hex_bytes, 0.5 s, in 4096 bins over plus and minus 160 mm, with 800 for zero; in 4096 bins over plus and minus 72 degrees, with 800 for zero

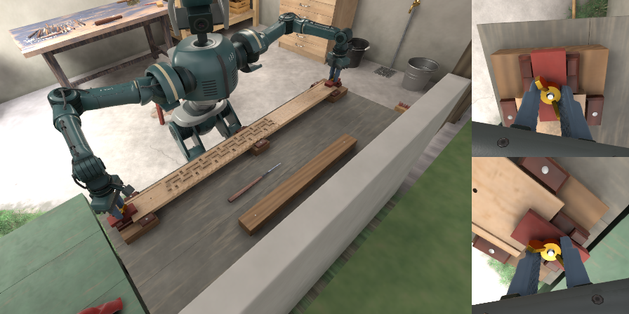R -417 697 440, 0 100 0, 1 0 -100, 25. L 460 698 1190, 0 100 0, 41 0 -91, 22. Base. Camera 1576, -4 73 69, 100 6 0

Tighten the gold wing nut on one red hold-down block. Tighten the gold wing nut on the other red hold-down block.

8008008008007FF878FFF7F57FE8007FF7FF87FFFF800800800
